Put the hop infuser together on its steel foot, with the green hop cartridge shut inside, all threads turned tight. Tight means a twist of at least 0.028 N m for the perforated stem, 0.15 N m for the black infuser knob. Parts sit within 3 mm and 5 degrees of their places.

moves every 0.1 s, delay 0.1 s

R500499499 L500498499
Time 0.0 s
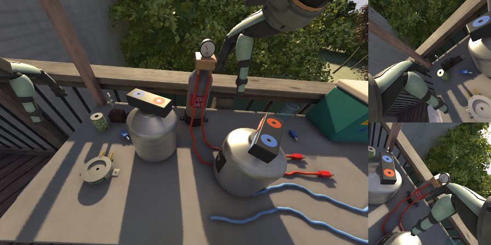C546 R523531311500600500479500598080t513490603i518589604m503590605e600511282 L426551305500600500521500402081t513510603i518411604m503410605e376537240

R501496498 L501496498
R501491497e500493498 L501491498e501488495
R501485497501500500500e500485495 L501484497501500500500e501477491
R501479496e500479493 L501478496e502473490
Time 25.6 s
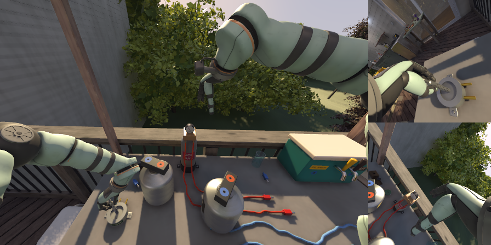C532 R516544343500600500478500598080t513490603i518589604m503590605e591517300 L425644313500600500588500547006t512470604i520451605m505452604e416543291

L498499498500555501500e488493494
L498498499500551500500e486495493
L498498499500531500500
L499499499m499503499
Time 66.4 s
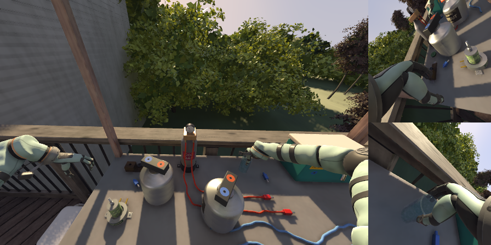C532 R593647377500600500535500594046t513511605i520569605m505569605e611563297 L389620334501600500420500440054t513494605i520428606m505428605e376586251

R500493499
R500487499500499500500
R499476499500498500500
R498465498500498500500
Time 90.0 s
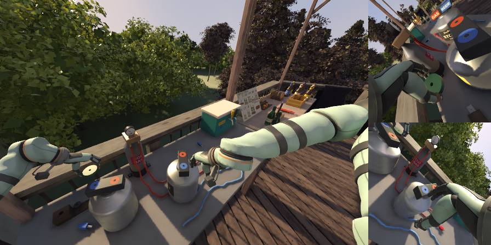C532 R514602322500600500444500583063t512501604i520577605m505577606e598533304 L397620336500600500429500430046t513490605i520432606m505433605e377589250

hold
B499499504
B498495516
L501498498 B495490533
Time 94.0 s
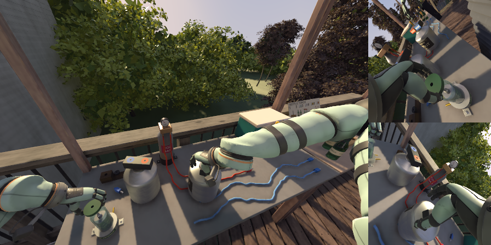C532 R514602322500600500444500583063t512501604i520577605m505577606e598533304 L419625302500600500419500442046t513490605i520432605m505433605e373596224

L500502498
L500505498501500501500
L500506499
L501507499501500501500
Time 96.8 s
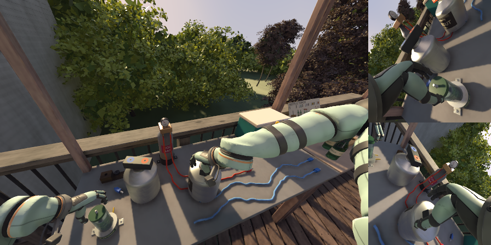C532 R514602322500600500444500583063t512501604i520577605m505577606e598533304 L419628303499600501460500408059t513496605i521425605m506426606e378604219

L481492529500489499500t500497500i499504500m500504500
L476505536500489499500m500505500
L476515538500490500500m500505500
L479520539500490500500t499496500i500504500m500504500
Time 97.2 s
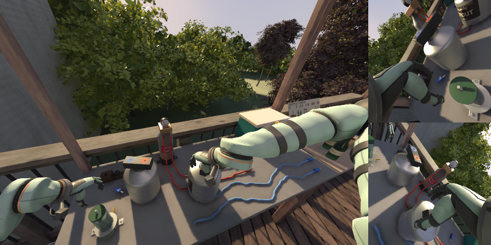C532 R514602322500600500444500583063t512501604i520577605m505577606e598533304 L409630317500600500475500403053t513494605i520429605m505428606e379605229

L482522540501490500500t499496500
L486523541501490501500t500497500
L490523542501490501500t500499500
L492522543501491501500t500498500i500501500m500502500
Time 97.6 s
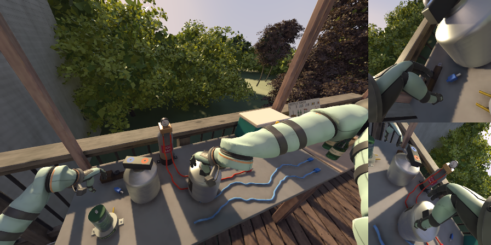C532 R514602322500600500444500583063t512501604i520577605m505577606e598533304 L402640336500600499490500400047t513491605i520431605m505431606e387609242

L494522543501492501500t500499500i501500500m500500499e522501537
L496522543501492500500i500499500
L498521542501493500500m500499500
L499518537501494501500
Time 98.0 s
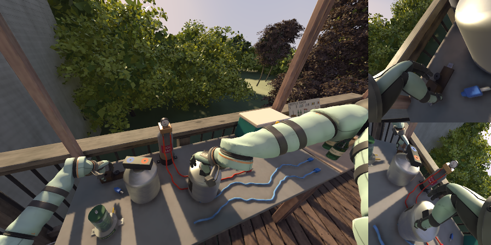C532 R514602322500600500444500583063t512501604i520577605m505577606e598533304 L400650355501600499502499400047t513490605i520431605m505431605e397609258

L500514529501495501500
L501509519501497501500
L501505510
L500501504501499501500i500501500
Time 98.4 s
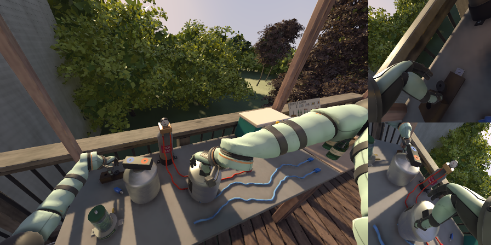C532 R514602322500600500444500583063t512501604i520577605m505577606e598533303 L399655364500600500507500400047t513490605i520431605m505431605e404606268

L500500501
hold
hold
hold
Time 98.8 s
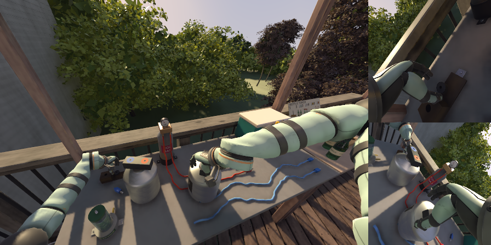C532 R514602322500600500444500583063t512501604i520577605m505577606e598533304 L400655365500600500507500400046t513490605i520431605m505431605e405605269

hold
hold
L501502499
L501507499t500498500i500503500m500503500
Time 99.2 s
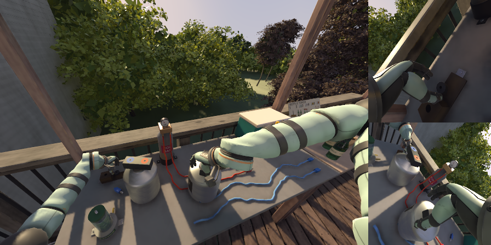C532 R514602322500600500444500583063t512501604i520577605m505577606e598533304 L400656365500600500507500400046t513490605i520431605m505431605e405606269

L501513499t500495500i500505500m500505500
L501518499m500505500
L501515499i500501500m500501500
L500508499t500493499i500504500m500503499
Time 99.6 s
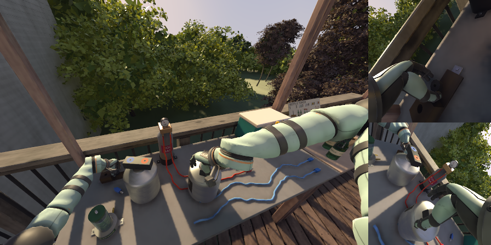C532 R514602322500600500444500583063t512501604i520577605m505577606e598533303 L400663365500600500507500400038t513486605i520436605m505436605e408606270

L500503499t500496500i500505500m500505500
Lt500492500i500510500m500510500
L500499498t500496500i500505500m500504500
Lt500496500i500505500m500505500
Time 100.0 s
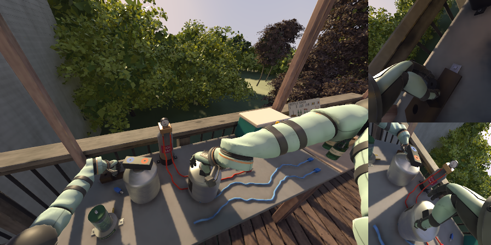C532 R514602322500600500444500583063t512501604i520577605m505577606e598533304 L400664365500600500507500400025t513480605i520443606m505443605e409606270

Li500501499m500501499
Lt501493498i500503499m500503499
Lt501489497i499505499m500504499
Lt501489497m500504499
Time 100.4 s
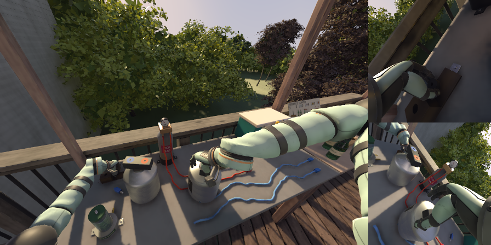C532 R514602322500600500444500583063t512501604i520577605m505577606e598533304 L400665365500600500507500400023t513479604i520443605m505443605e409606270

Li499507499m500505499
Li499507498m500505498
L500498499
L500494499
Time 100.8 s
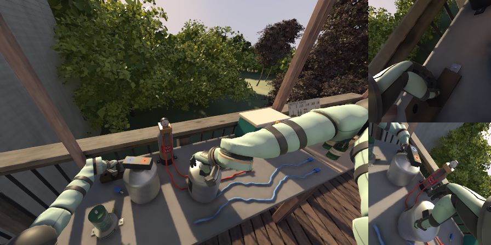C532 R514602322500600500444500583063t512501604i520577605m505577606e598533304 L400665365500600500507500400023t513479604i520444605m506444605e409606270

L501488498500502499500
L502480494500505500500
L503472488500506500500
L505467479500507500500
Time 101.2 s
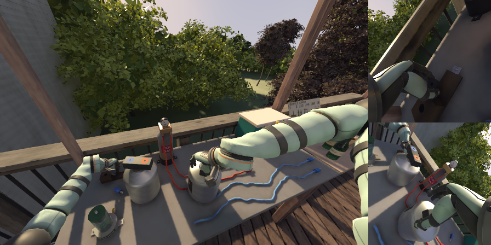C532 R514602322500600500444500583063t512501604i520577605m505577606e598533303 L400657363500600500502500400023t513479604i520444605m506444605e404607266

L509466470500507499500
L511466463500507499500
L512468460500507500500
L512470459499507500500
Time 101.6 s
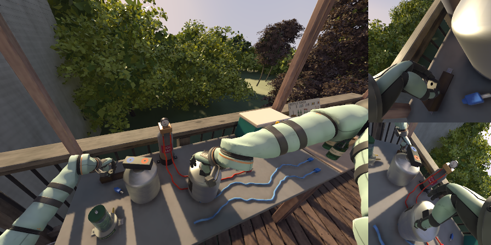C532 R514602322500600500444500583063t512501604i520577605m505577606e598533304 L405643349499600501491501400023t513479604i520444605m506444605e393609253

L512471459499507499500
L512471459499508499500
L512471459499508499500
L513472459499507499500
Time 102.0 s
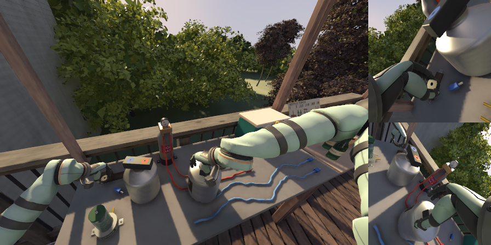C532 R514602322500600500444500583063t512501604i520577605m505577606e598533304 L410631331500600501480501402023t513479604i520444605m506444605e384606241

L513473458500506499500
L513477456499507499500
L513482456499508500500
L511490461499508500500
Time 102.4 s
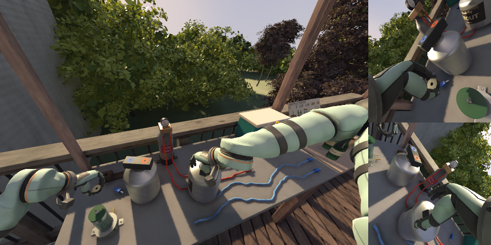C532 R514602322500600500444500583063t512501604i520577605m505577606e598533304 L416621313500600501470501405023t513479604i520444605m506444605e378603229

L509498468499507499500e494496477
L506501479
L504501489500502500500
L502501495500502500500
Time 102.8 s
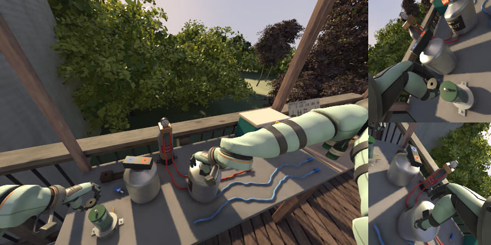C532 R514602322500600500444500583063t512501604i520577605m505577606e598533304 L419621303500600501464501407023t513479604i520444605m506444605e376602221

L501500497
L501499498
L501499498
hold
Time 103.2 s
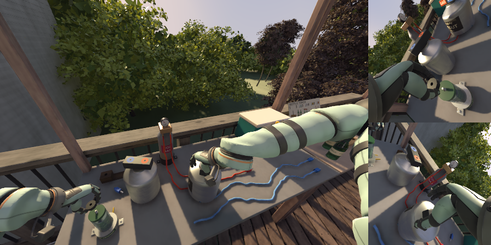C532 R514602322500600500444500583063t512501604i520577605m505577606e598533304 L419622302500600500463500407023t513479604i520444605m506444605e376602220

hold
hold
hold
Lt502489498m499504499
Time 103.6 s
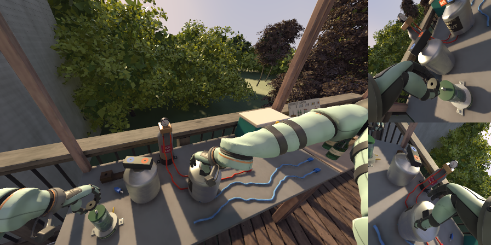C532 R514602322500600500444500583063t512501604i520577605m505577606e598533304 L419622302501600500463500407023t513479604i520444605m506444605e376602220

hold
hold
L500502499
L500505499
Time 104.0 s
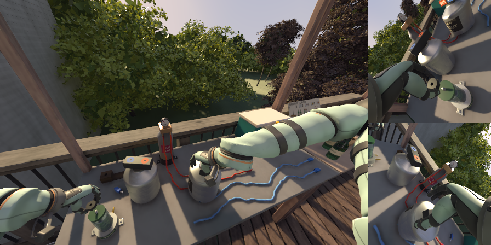C532 R514602322500600500444500583063t512501604i520577605m505577606e598533304 L419623302501600500463500407023t513479605i520444605m505444605e377603220

L501508499499500499500
L501510499
L500509499
L500507499
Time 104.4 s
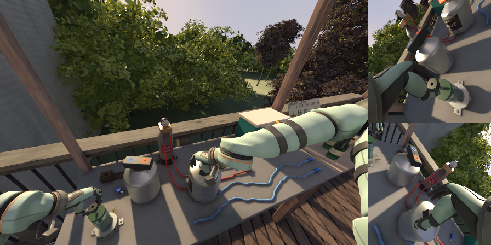C532 R514602322500600500444500583063t512501604i520577605m505577606e598533304 L419627302502600499463500407022t513479605i520444605m505444605e378604219

L501504499500500499500
L501502499
L500502499
L500502499
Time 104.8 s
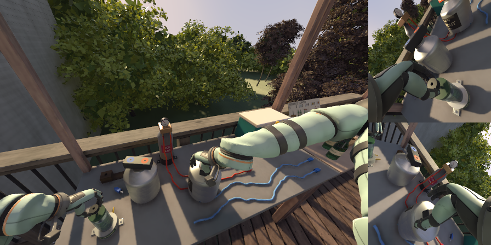C532 R514602322500600500444500583063t512501604i520577605m505577606e598533304 L419629302502600499463500407022t513479605i520444605m505444605e379606218

hold
hold
hold
L501500499
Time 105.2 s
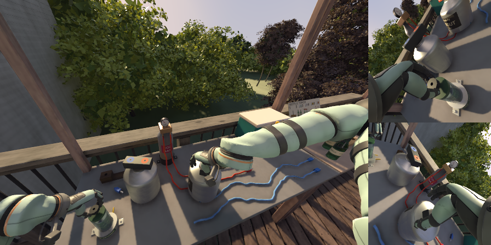C532 R514602322500600500444500583063t512501604i520577605m505577606e598533304 L419630302502600499463500407022t513479605i520444605m505444605e379606218

L501502499
L500503499
L500502499500504500500
L501501499500522501500
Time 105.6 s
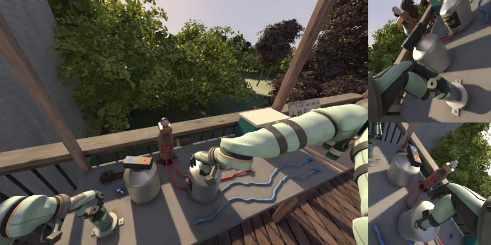C532 R514602322500600500444500583063t512501604i520577605m505577606e598533304 L419631302503600499461500408022t513478605i520443605m505444605e379607217

L501500500500542501500t500489497
L501500500500551500500
L500500500500552499500
L501500500500553499500
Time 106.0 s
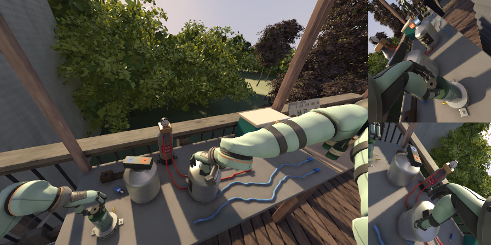C532 R514602322500600500444500583063t512501604i520577605m505577606e598533304 L419631303501600498411500455022t512478604i520444605m505444605e374597227

L501499499500553500500
L501499499500553500500
L501499500500553500500e507477546
L501499499500553500500
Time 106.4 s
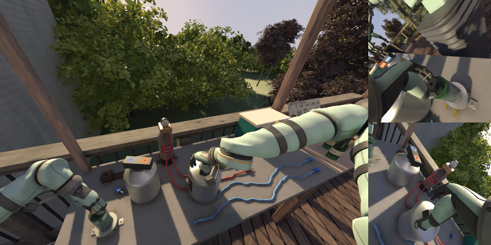C532 R514602322500600500444500583063t512501604i520577605m505577606e598533304 L419631302500600498405500533022t513479604i520444605m505444605e374587246

L501499499500553500500
L501499499500553501500
L501499499500552501500
L501499499500552501500
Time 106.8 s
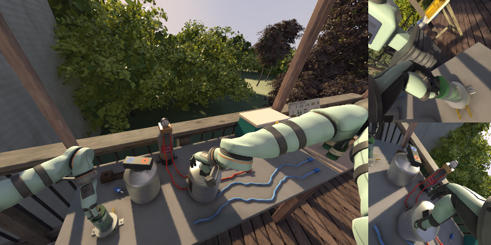C532 R514602322500600500444500583063t512501604i520577605m505577606e598533304 L419632302499600499457500590022t513478604i520444605m505444605e379574263

L501499499500553501500
L501499499500553501500
L501499499500553501500
L500499498500553500500e512478514
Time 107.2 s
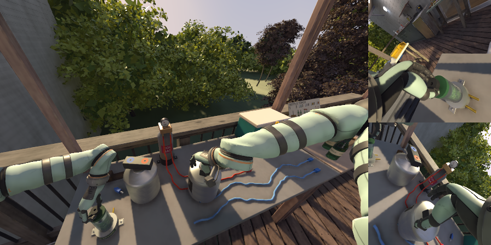C532 R514602322500600500444500583063t512501604i520577605m505577606e598533304 L419632302498600501525500597022t513478604i520443605m505444605e385565271

L500499498500553500500
L500499499500554500500
L500499499500553500500
L500499499500552500500
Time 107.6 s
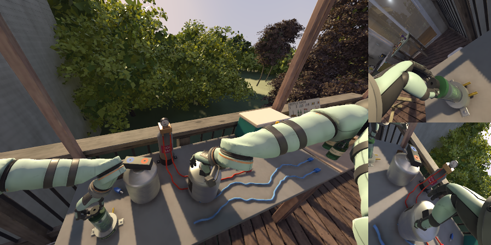C532 R514602322500600500444500583063t512501604i520577605m505577606e598533304 L419631302499600502592500540022t513478604i520443605m505444605e389552276

L500499499501552500500e495483493
L500499499501552500500
L499499499500550500500
L500499499500539500500
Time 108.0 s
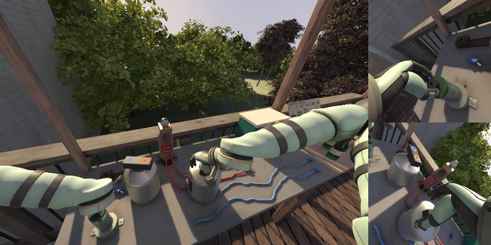C532 R514602322500600500444500583063t512501604i520577605m505577606e598533304 L419631302501600502593500463022t512478604i520443605m505444605e385545271

L500499499500527500500
L500499500500521500500e503479497
L502499500501521500500e526459512
L502499499500519500500e552443525
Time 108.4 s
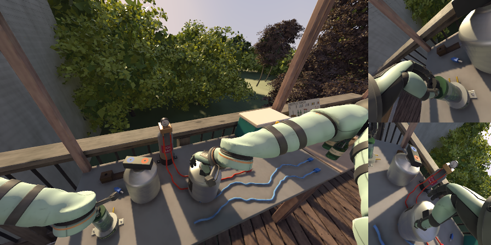C532 R514602322500600500444500583063t512501604i520577605m505577606e598533304 L419632302501600502575500434022t512478604i520443605m505444605e384540268

L500498499499510500500e545459520
hold
hold
hold
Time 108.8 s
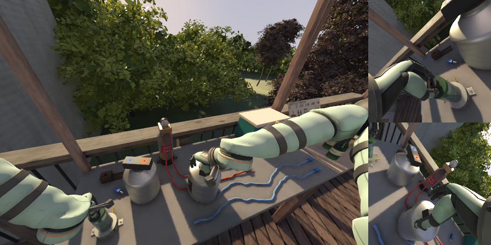C532 R514602322500600500444500583063t512501604i520577605m505577606e597533304 L419632302501600501566500425022t511478604i520443605m505443605e398524275

L499498499500500500500t502493499i499505499m501503499
Lt500498500i500501500m500501500e496502498
L500499499499499501500t499500500i500499500m500499500e496504499
L500499499499494501500t499501500i500498500m499498500e495507500
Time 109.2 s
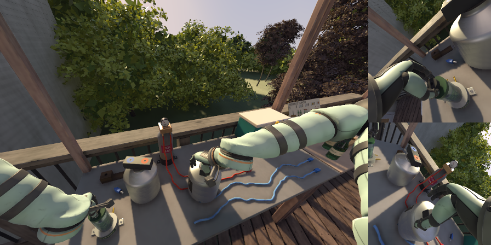C532 R514602322500600500444500583063t512501604i520577605m505577606e598533304 L419632302501600500566500425024t512479604i520442605m505443605e398524274

L499498499500476501500t500501500i500498500m500498500e496514504
L499499498500458500500t500502500i500497500m500497500
L501499498500450500500t500504500i500496500m500496500
L502498499500447500500t501504499
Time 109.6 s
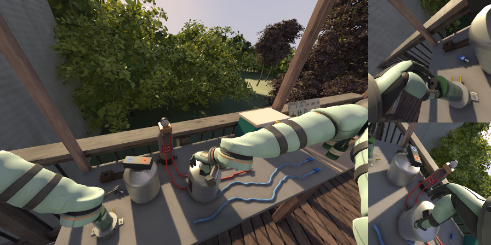C532 R514601322500600500444500583063t512501604i520577605m505577606e598532304 L419631302500600500595500469030t511482604i520439605m505439605e399530278

L502499499500447500500
L501499499500447500500t501501500
L501499499500448500500m501499500
L500499499500448500500
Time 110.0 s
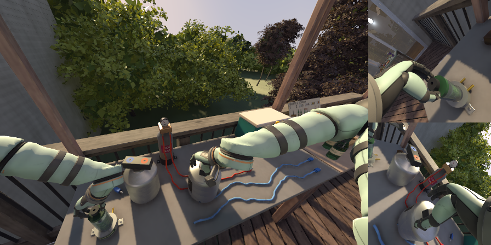C532 R514602322500600500444500583063t512501604i520577605m505577606e598532303 L419631301500600500588500548035t512484604i520437605m505438605e398538280

L500499499500448500500t501500500
L500499499500448500500
L500499499500448500500
L500499500500449500500
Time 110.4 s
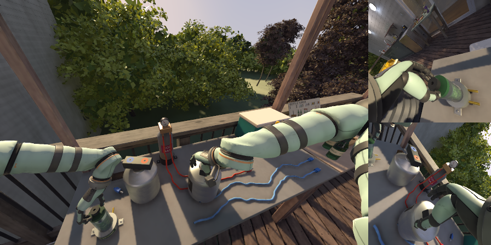C532 R514602322500600500444500583063t512501604i520577605m505577606e598532303 L420631302499600500536500593035t512484604i520437605m505437605e394544279

L500499500500449499500
L500499499500448499500
L499499499500448500500
L499499499501448500500
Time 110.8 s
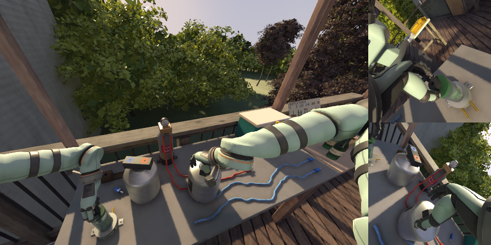C532 R514602322500600500444500583063t512501604i520577605m505577606e598532303 L420631302500600499450501586035t513484604i520437605m506437605e382553268

L499499499501448500500
L499499499501448500500
L500499500501448500500
L500499499501448500500
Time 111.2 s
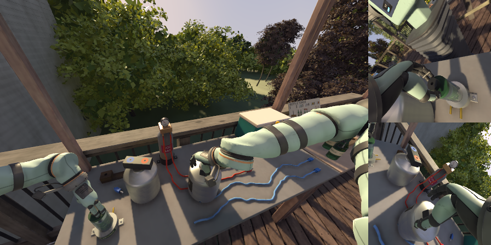C532 R514602322500600500444500583063t512501604i520577605m505577606e598533304 L419631302499600499403500524035t513484604i520437605m506437605e372556252

L500499499501448500500
L500499499501449500500
L501499499501456500500e495485480
L501498498501464500500
